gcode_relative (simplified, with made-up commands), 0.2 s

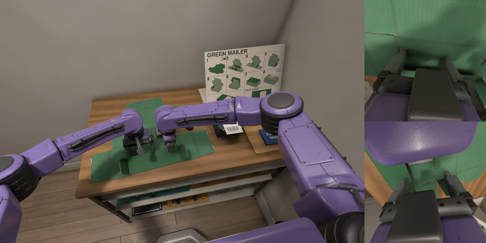R 538 -39 825, 23 1 -97, 97 5 23, 93. L 530 83 795, 1 0 -100, -1 -100 0, 93. Base. Head -12 52. Camera 118 -17 1482, 60 -13 -79, -21 -98 0

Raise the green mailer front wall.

T1 G91 G1 X0.3 Y0.7 Z-1.1 A0.0 B0.0 C0.0 S93.6
T2 G91 G1 X0.0 Y0.0 Z0.0 A0.0 B0.0 C0.0 S94.0
